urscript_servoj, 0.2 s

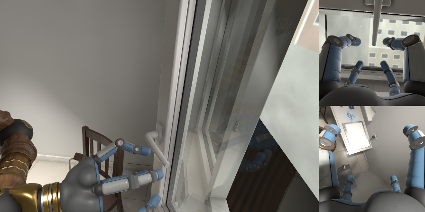R joints 92 60 -47 128 96 -105 85, 494 -478 1650, 47 37 -80, 56 -83 -6, 195, tips 0 -110 179, 109 0 179, 0 109 179, -109 0 179. L joints 57 29 -100 119 -55 -83 -62, 726 193 1463, 90 43 -3, -30 69 66, 84, tips 0 52 179, 52 0 179, 0 -52 179, -52 0 179. Torso joints 783. Camera 745 -100 1823, -2 86 -50, 100 7 7
servoj([1.5974, 1.0386, -0.8142, 2.2341, 1.6793, -1.8349, 1.4878]) # right
rq_move(0) # right
set_thumb([0.000, -0.110, 0.179]) # right
set_index([0.109, 0.000, 0.179]) # right
set_middle([0.000, 0.109, 0.179]) # right
set_ring([-0.109, 0.000, 0.179]) # right
servoj([1.0004, 0.4983, -1.7517, 2.0747, -0.9613, -1.4412, -1.0784]) # left
rq_move(145) # left
set_thumb([0.000, 0.052, 0.179]) # left
set_index([0.052, 0.000, 0.179]) # left
set_middle([0.000, -0.052, 0.179]) # left
set_ring([-0.052, 0.000, 0.179]) # left
set_torso([0.783])

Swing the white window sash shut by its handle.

servoj([0.9738, 0.5751, -1.7766, 2.0749, -0.9207, -1.5190, -1.0373]) # left
rq_move(144) # left
